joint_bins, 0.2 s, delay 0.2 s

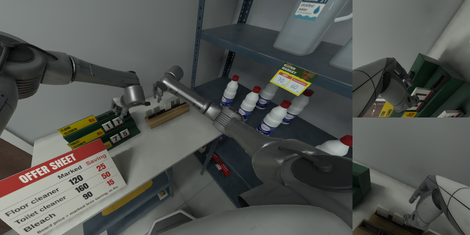R joints 49 27 -33 83 43 -69 33, 782 -115 142, -6 25 -97, 97 24 0, 17, tips 15 27 134, 17 74 136, 7 47 80, -11 43 71. L joints 103 23 -117 74 -109 79 -92, 693 122 147, -7 50 -87, -95 -31 -10, 14, tips 15 -29 134, 17 -73 135, 7 -46 73, -11 -45 66. Torso joints 808. Base. Camera 134 -27 656, 64 -22 -73, -32 -95 0

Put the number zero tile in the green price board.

128 128 128 127 128 128 128 42 128 128 128 128 128 128 128 128 128 128 128 128 143 135 128 164 110 114 121 50 128 128 128 128 128 128 128 128 129 128 128 128 128 128 128 128
